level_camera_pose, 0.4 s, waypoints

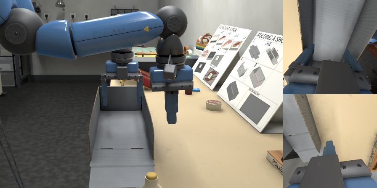R 77 260 722, 6 100 0, 100 -6 7, 0. L -54 285 933, 0 100 1, -100 1 -7, 94. Camera 1158, 0 27 96, 100 -2 0
R519565430506600500600494507000 L487571483500600501400501493094

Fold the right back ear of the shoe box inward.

R515582426505600500600495507000 L486585482500600500400500493094
